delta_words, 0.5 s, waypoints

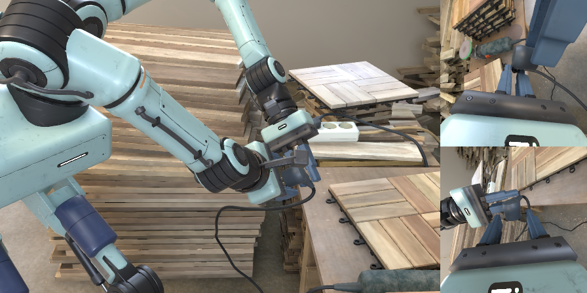R 115 501 777, 51 53 67, 30 62 -72, 52. L 169 522 810, 34 66 -67, -80 58 16, 15. Camera 1112, 0 49 87, 100 0 0

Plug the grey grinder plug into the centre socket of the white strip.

R right 10 down 10 away 13 tipaway 0 L right 0 tipaway 0 close 14
